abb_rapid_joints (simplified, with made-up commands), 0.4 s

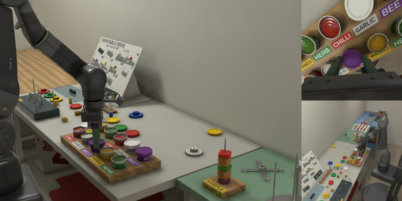R joints -8 20 115 0 45 29, 386 -18 61, 0 0 -100, -36 -93 0, 56. Torso joints 434. Base. Camera -24 -1276 629, 42 85 -31, 89 -45 -2
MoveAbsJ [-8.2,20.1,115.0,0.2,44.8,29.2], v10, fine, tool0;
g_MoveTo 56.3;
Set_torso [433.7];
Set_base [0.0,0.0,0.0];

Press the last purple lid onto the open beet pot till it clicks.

MoveAbsJ [-8.2,22.2,115.9,0.2,41.9,29.3], v30, fine, tool0;
g_MoveTo 45.2;
